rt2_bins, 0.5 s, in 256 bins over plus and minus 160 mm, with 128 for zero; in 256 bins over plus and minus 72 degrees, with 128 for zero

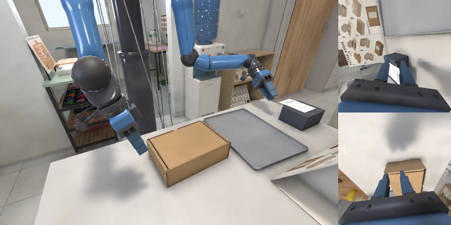R 516 -149 928, 12 31 -94, -99 -2 -13, 30. L 419 517 888, 83 -9 -56, -51 30 -81, 29. Base. Camera 872 -197 1234, -80 32 -51, 40 91 -5

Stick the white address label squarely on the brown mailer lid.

0 131 124 129 129 128 128 173 115 178 124 107 120 149 174 128 128 128
